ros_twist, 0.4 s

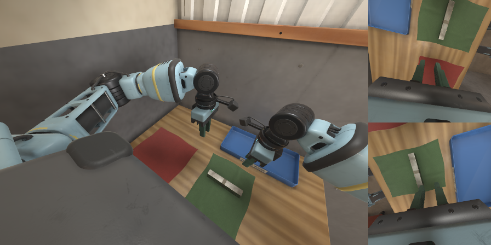R 477 5 164, 0 13 -99, 100 0 0, 25. L 465 183 211, 0 -10 -99, -100 -1 0, 25. Base. Camera 155 50 568, 58 44 -69, 60 -80 0

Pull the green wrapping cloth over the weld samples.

right_twist: {linear: {x: 0.089, y: -0.055, z: -0.191}, angular: {x: 0.24, y: 0.00, z: 0.01}}
right_gripper: {position: 0.025}
left_twist: {linear: {x: 0.092, y: -0.116, z: -0.235}, angular: {x: -0.21, y: -0.01, z: 0.00}}
left_gripper: {position: 0.025}
cmd_vel: {linear: {x: 0.000, y: 0.000}, angular: {z: 0.000}}
